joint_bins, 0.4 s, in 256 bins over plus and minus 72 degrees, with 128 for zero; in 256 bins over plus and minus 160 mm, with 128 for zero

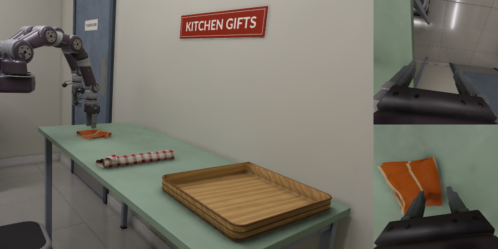R joints -25 58 27 69 0 25 17, 466 -1 52, 1 0 -100, -14 99 0, 54. L joints 22 51 20 79 0 30 -22, 482 358 121, 0 0 -100, 1 100 0, 94. Torso joints 840. Base. Camera -131 -1811 444, 57 80 -18, 82 -57 8

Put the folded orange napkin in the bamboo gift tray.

126 128 129 128 128 127 130 147 128 128 128 128 128 128 128 255 128 128 128 128
